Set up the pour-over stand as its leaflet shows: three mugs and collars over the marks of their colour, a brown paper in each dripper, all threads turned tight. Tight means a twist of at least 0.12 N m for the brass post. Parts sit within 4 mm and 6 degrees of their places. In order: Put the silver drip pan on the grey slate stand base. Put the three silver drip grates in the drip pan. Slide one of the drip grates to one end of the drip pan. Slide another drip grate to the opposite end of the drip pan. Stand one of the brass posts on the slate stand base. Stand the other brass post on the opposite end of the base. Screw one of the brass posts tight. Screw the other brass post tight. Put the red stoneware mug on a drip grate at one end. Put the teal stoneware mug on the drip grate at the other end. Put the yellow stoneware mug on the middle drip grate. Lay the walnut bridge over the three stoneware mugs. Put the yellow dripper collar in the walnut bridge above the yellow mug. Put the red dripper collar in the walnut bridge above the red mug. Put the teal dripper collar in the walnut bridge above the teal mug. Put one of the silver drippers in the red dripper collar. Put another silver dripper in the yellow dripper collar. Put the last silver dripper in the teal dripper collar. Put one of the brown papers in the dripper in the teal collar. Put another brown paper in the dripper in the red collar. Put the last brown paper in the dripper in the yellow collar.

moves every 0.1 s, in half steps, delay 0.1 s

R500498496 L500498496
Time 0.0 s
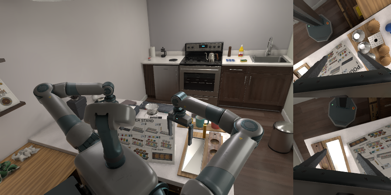C526 R532667449500600500430500571128e588610385 L432656482500600500430500571128e350580463

R510508495500494500500
R524524494500484500500
R545544493500472500500
R561558492500462500500
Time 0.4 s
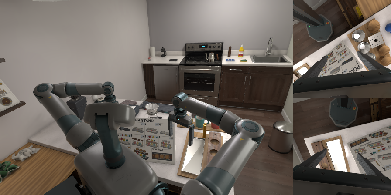C526 R535670448500600500425500566128e589613383 L432656482500600500430500571128e350580463

R573570491502456500500
R577576489502452500500
R569584489502456500500
R555594490500464498500
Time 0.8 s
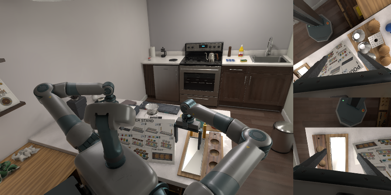C526 R547681447499600500411499546128e595621377 L432656482500600500430500571128e350580463

R537590492500476498500
R518574495 L498498498
R508550497
R502530498
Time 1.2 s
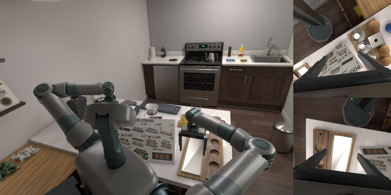C526 R551694447500600500407500536128e597629375 L432656482500600500430500571128e350580463

hold
R500506498
hold
hold
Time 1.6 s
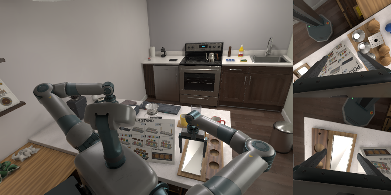C526 R551696447500600500407500536128e597630375 L432656482500600500430500571128e350580463

hold
R500498496
hold
hold
R500496494
R501496492
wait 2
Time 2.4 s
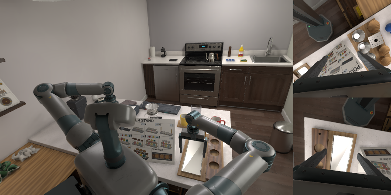C526 R551696446500600500407500536128e597630374 L432656482500600500430500571128e350580463

hold
hold
R509512521
R519528543
R531546572
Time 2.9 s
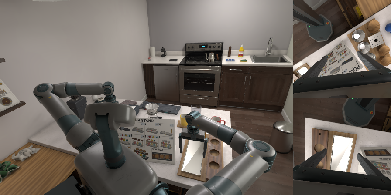C526 R553698449500600500407500536128e596631376 L432656482500600500430500571128e350580463

R538558589
R540562597
R538560591502500500500
R531552572
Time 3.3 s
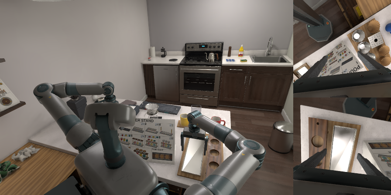C526 R558706461500600499407500536128e589636384 L432656482500600500430500571128e350580463

R521542548
R512530525
R505520508
hold
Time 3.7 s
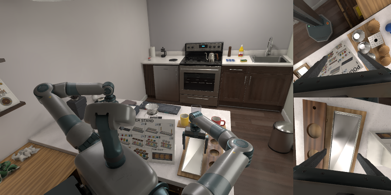C526 R561713470500600500407500537128e585639388 L432656482500600500430500571128e350580463

hold
hold
hold
hold
hold
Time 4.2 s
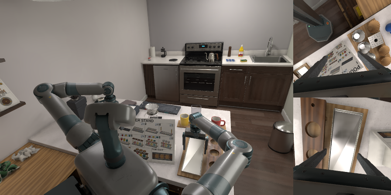C526 R561714470500600500407500536128e585639388 L432656482500600500430500571128e350580463

R500514498
R500530498
R500538498
R500532498
R498522498
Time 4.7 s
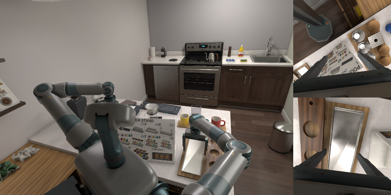C526 R561719470500600500407500536128e584642388 L432656482500600500430500571128e350580463

R498514496
hold
hold
hold
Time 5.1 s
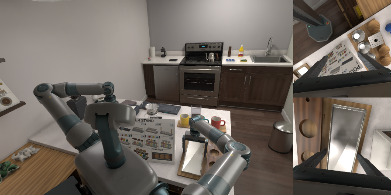C526 R561721470500600500407500536128e584643388 L432656482500600500430500571128e350580463

R500498498500500500460
R500498498500500500460
R502498498500500500490
R500498498500500500490
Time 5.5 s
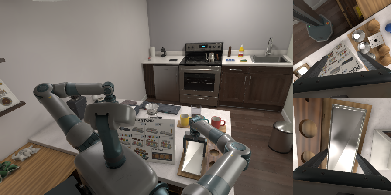C526 R561721470500600500407500536117e584643388 L432656482500600500430500571128e350580463

R500484498500500500490
R500458498
R500424498
R500392496
R498378496
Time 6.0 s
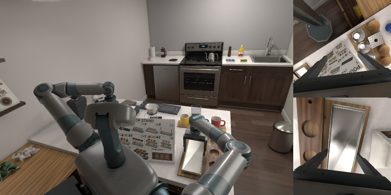C526 R561712470500600500407500537117e585638388 L432656482500600500430500571128e350580463

R500384496
R500406496
R500432498
R500456496
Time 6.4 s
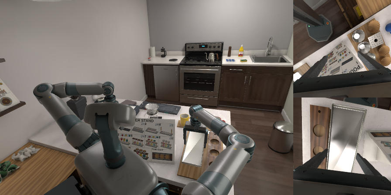C526 R561698470500600500407500536117e586629388 L432656482500600500430500571128e350580463

R500472498
R498482496
hold
hold
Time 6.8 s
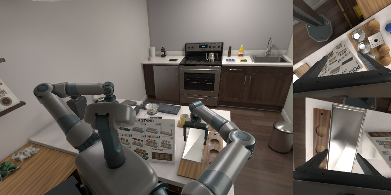C526 R561693470500600500407500536117e586628388 L432656482500600500430500571128e350580463

hold
hold
L487512509500510500500
L472526524500520500500
L453544543500534500500
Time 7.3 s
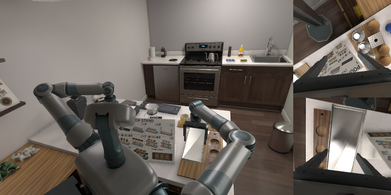C526 R561693470500600500407500536117e586627388 L431657483500600500431500573128e348582463

L440556554502542500497
L434564562502548500500
L432568564502552500500
L429568565502552500500
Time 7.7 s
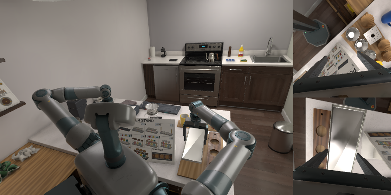C526 R561693470500600500407500536117e586627388 L421667493501600499452501588125e343590461

L429568567502552502500
L427568567502552502500
L427570567502552502496
L427570567502552502500
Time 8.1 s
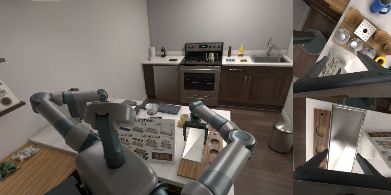C526 R561693470500600500407500536117e586627388 L411678504501600499479501598121e340592459

L427568567504552500500
L429568567504552500500
L429568567504552500500
L429568567502552500500
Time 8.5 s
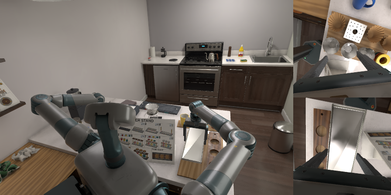C526 R561693470500600500407500536117e586627388 L401688514501600499504501600121e340595459

L429566565502552502497
L436562560502548502500
L442554552502542502500
L457540537502532500500
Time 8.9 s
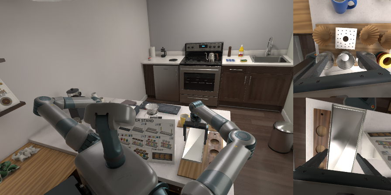C526 R561693470500600500407500536117e586627388 L390699524500600499531501595118e341600463

L470526524502522500500
L483512513
L490506505502506500500
L494502504
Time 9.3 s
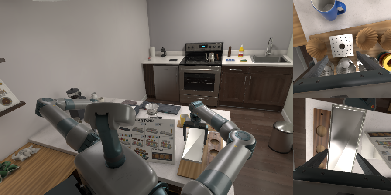C526 R561693470500600500407500536117e586627388 L386704529500600500543500590118e341602464

L496500502502502500500
hold
L500498498
hold
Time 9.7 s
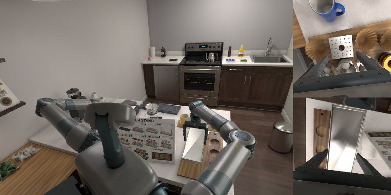C526 R561693470500600500407500536117e586627388 L385704530500600500544500590118e341602464

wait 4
L500496494
hold
hold
L498496496
hold
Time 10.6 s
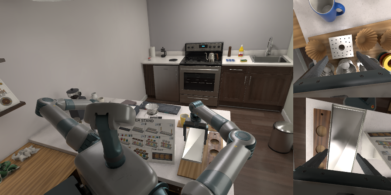C526 R561693470500600500407500536117e586627388 L385704529500600500544500590118e341602464

hold
L504504496500502500496
L510514495
L510536495
L506554494
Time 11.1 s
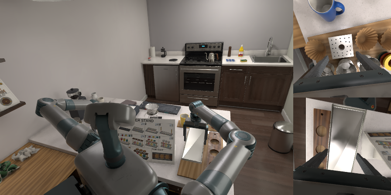C526 R561693470500600500407500536117e586627388 L386707529500600500544500590114e341603465

L502566496
L500568496
L500556496
L498542496
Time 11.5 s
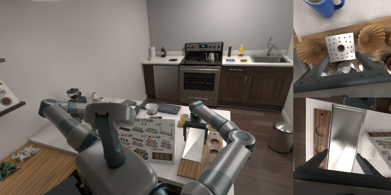C526 R561693470500600500407500536117e586627388 L386717529500600500544500590114e343607468

L500524496
L500514496
hold
hold
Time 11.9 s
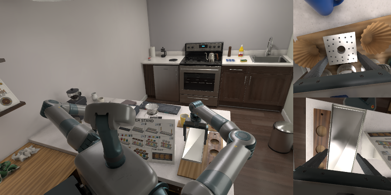C526 R561693470500600500407500536117e586627388 L386720529500600500544500590114e343608469

hold
L500498498500500500460
L500496498500500500460
L498496496500500500460
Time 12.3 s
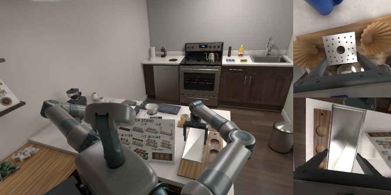C526 R561693470500600500407500536117e586627388 L386721529500600500544500590107e343608469

L498496496500500500490
L498492496500500500490
L500468496500500500490
R500496496 L500436498
L500398498
L500372496
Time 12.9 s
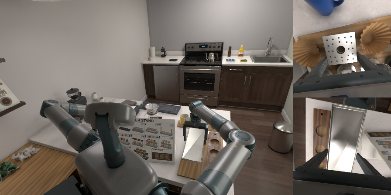C526 R561693470500600500407500536117e586627388 L386716529501600500544500590108e342605467

L500370496
L500382496
L500410498
L498436498
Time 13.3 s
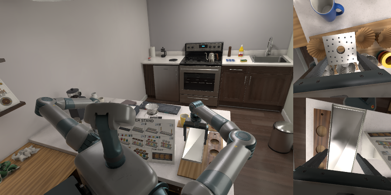C526 R561693470500600500407500536117e586627388 L386695529500600500544500590108e340599462

L500460498
L498476496
L500484496
hold
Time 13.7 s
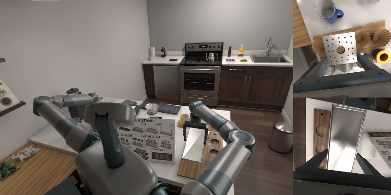C526 R561693470500600500407500536117e586627388 L386691529501600500544500590108e340598461

hold
L500496496500500502500
hold
hold
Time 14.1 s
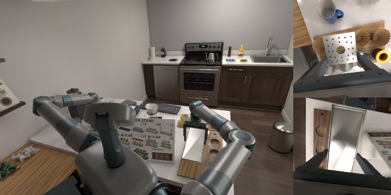C526 R561693470500600500407500536117e586627388 L386691529500600500544500590108e340598461

hold
hold
R500470496 L498468496
R500444496 L498444496e496498494
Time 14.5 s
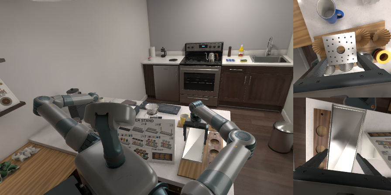C526 R561693470500600500407500536117e586627388 L386690529500600499544501590108e340598461

R500432496 L498430498
R498438496 L500438496
R498458496 L500456496
R500470498 L500470498
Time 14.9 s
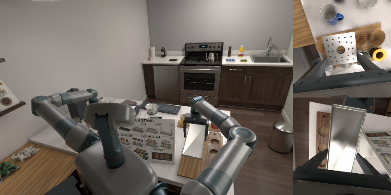C526 R561683470500600500407500536117e586622388 L386680529500600500544500590108e339596459

hold
hold
hold
hold
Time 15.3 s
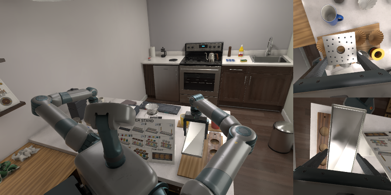C526 R561682470500600500407500536117e586621388 L386679529500600500544500590108e339596459

hold
hold
L500494494
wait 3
L498496496
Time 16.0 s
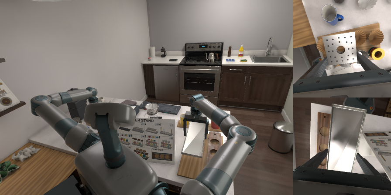C526 R561682470500600500407500536117e586621388 L386679529500600499544500590108e339596459

B500499500
B500498501
B501496502
B501495503
R500496494 B501493504
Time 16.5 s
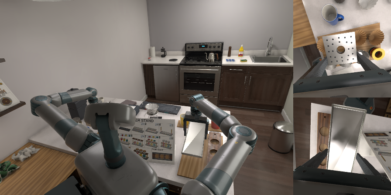C526 R562682470500600500407500536117e587621388 L386679528500600499544500590108e340596457

B501492504
B502491505
B502490505
B502489506
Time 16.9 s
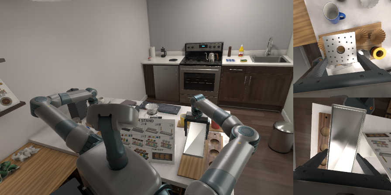C526 R563682469500600500406500535117e589621387 L387679525500600500543500590108e341596454

B501489506
B501490506
B501490505
B502490505
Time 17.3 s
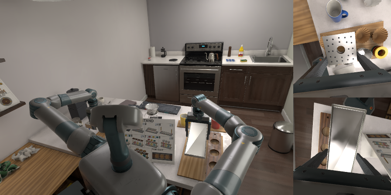C526 R565682468500600500406500533117e592621387 L387679520500600500541500591108e343596449

B502491505
B501492504
B501493503
B501495503
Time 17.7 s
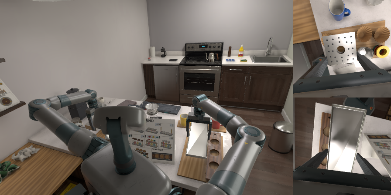C526 R566682467500600500405500532117e594621386 L388679518500600499540500592108e345596446

B501497502
hold
B500499500
B500498501
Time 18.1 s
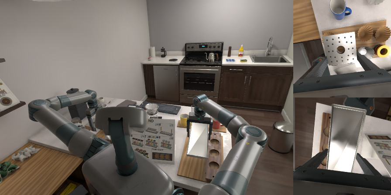C526 R566682467500600500405500532117e595621387 L388679517500600499540500592108e345596445

B500497502
B501495503
B501494503
B501492504
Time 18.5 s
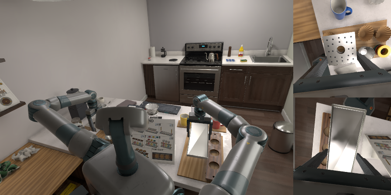C526 R567682467500600500405500531117e596621386 L388679516500600499539500592108e346596443

B501491504
B502490505
B502490506
B502490506
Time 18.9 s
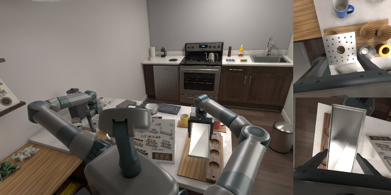C526 R568682466500600500405500530117e599621386 L389679512500600500538500593108e347596439

B501490505
B501490505
B502490506
B502490505
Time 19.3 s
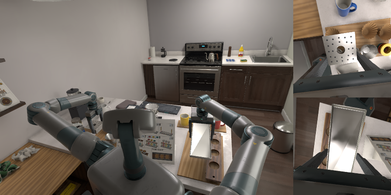C526 R570682465500600500404500528117e602621386 L390679509500600499536500593108e349596435

B501491504
B501493504
B501494504
B501496502
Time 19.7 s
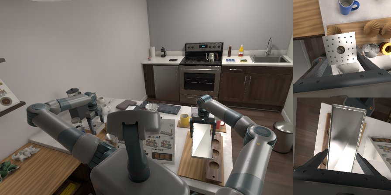C526 R571682465500600500404500527117e604621386 L391679506500600500535500594108e351596432

B500497501
hold
B500499501
L500494496 B501498501
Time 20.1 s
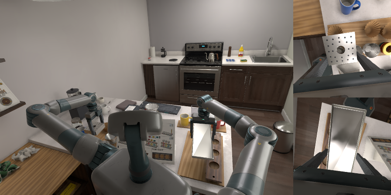C526 R571682465500600500404500527117e604621386 L391679505500600499535500594108e351596431

B501496502
B501494503
B501493504
B501492504
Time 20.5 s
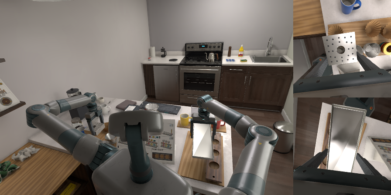C526 R572682464500600500403500526117e606621385 L392679504500600499534500594108e352596429

B501491505
B501490505
B502490506
B502489506
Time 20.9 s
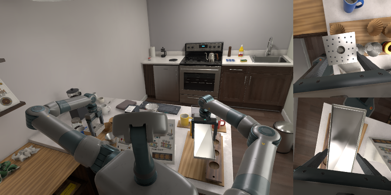C526 R573682464500600500403500525117e608621385 L392679501500600499533500594108e354596425

B502489506
B501490505
B501491505
B501491505
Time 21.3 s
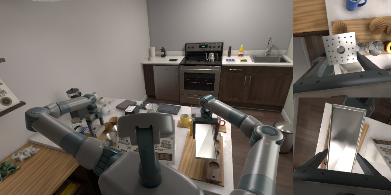C526 R575682463500600500403500523117e611621385 L393679497500600500532500595108e356596421

B502492504
B501493503
B501495502
B500496502
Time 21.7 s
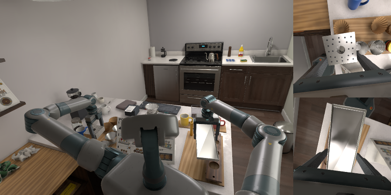C526 R576682463500600500402500522117e613621385 L394679495500600500531500595108e358596418

hold
hold
B501499501
B501497502
